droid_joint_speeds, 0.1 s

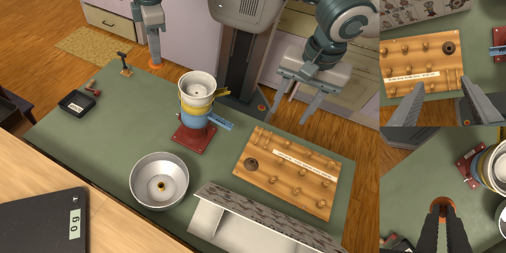R joints 123 26 -108 109 -63 79 120, 525 -87 266, 0 0 -100, 70 71 0, 12. L joints 121 56 -108 117 108 -90 58, 511 311 246, 0 0 -100, 1 -100 0, 63. Torso joints 530. Base. Camera 970 275 716, -51 -28 -82, -50 87 2

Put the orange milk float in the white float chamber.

[0.00, -0.48, 0.14, -0.44, 0.14, 0.08, 0.08, 0.94, 0.00, 0.00, 0.00, 0.00, 0.00, 0.00, 0.00, 0.51, 0.000, 0.000, 0.000, 0.00]
